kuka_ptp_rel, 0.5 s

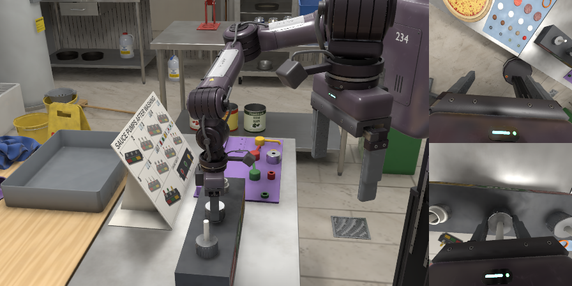R joints 78 29 -98 85 -75 -10 160, 497 -125 938, 0 0 -100, 27 96 0, 50. L joints -18 140 27 99 -81 46 123, 457 345 1296, 0 0 -100, 0 -100 0, 110. Torso joints 857. Base. Camera 774 817 1601, -26 -86 -44, -96 29 -2

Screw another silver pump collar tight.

R: PTP_REL {A1 1.29, A2 -0.52, A3 -2.02, A4 -0.07, A5 1.07, A6 1.16, A7 -15.73}
R: GRIP(61.4)
L: PTP_REL {A1 -0.36, A2 0.14, A3 -0.13, A4 -0.48, A5 0.12, A6 0.07, A7 -0.29}
SET_base({forward -0.1, left -0.1, turn_left -0.05})
